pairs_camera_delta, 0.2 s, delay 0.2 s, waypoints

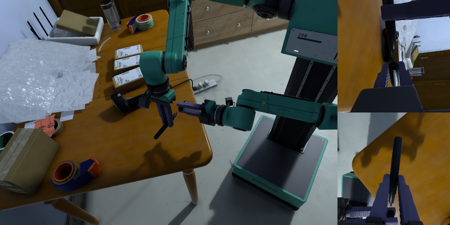R -3 33 751, 17 73 66, -81 -28 52, 14. L 46 -19 804, -78 -17 60, -29 -75 -59, 17. Camera 729, -17 -61 -77

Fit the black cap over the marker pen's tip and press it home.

R: position x=-1 y=+1 z=+0 rotation rx=+0.0 ry=+0.1 rz=+0.0 grip=-14 | L: position x=-21 y=+24 z=-23 grip=-17
